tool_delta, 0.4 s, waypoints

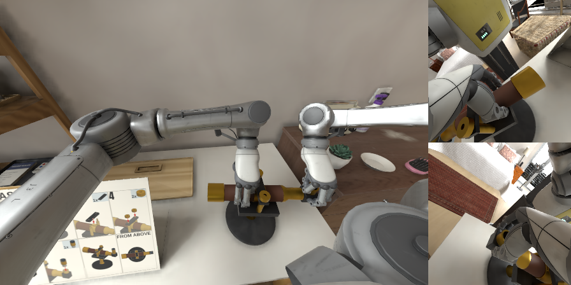R 299 405 250, 0 100 1, -4 1 -100, 31, tips 15 28 134, 26 75 135, 9 76 135, -11 46 60. L 78 410 254, 0 100 0, 1 0 100, 43, tips 14 -23 134, 26 -81 135, 7 -81 135, -11 -47 60. Base. Head -21 39. Camera 586, 0 63 78, 100 0 0

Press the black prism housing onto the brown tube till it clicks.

R491501499500500500484t508557466i496469488m497471486r500499500 L495500499500500500485t508441468i496534488m499533486r500500500 B500500500 E500500
